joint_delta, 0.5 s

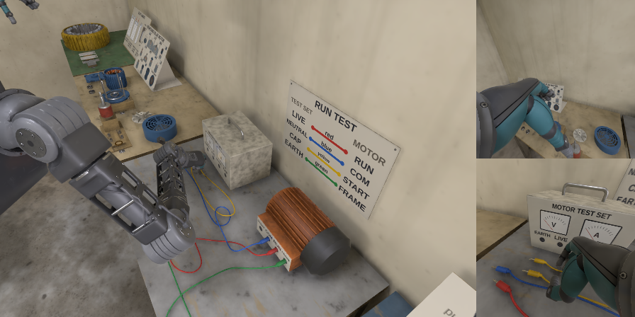R joints -7 38 -22 110 -4 -59 97, 493 -292 48, 32 30 -90, 68 -74 0, 12, tips 17 28 106, 17 66 108, 7 43 74, -10 40 66. L joints 53 46 -5 104 67 -90 33, 573 317 560, 20 -47 -86, -98 -2 -22, 96, tips 15 12 123, 21 -106 124, 4 -106 125, -13 -107 122. Torso joints 449. Base. Camera -310 -702 840, 73 20 -65, 26 -96 0

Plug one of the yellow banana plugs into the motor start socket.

R572445441389478558479501t500500500i500500500m500500500r500500499 L498500501501500500500500 B500500500
